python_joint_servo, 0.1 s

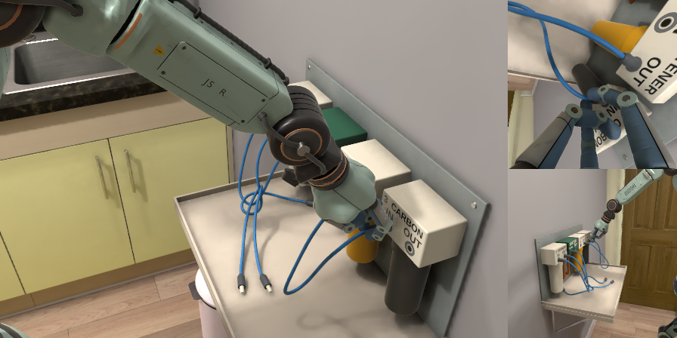R joints -1 17 107 10 17 -15, 580 20 1047, 53 6 -85, 84 10 53, 17, tips 0 28 102, 9 -6 141, -9 -6 141. Torso joints 285. Camera 270 -487 1564, 20 79 -58, 97 -26 -2
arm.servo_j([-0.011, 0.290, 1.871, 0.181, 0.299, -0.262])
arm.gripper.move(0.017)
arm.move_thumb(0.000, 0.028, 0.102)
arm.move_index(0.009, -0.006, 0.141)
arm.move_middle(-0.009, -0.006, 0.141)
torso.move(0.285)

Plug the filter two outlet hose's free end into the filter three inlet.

arm.servo_j([-0.014, 0.327, 1.815, 0.164, 0.312, -0.242])
arm.gripper.move(0.004)
arm.move_thumb(0.000, 0.028, 0.099)
arm.move_index(0.000, 0.002, 0.139)
arm.move_middle(0.000, 0.002, 0.139)
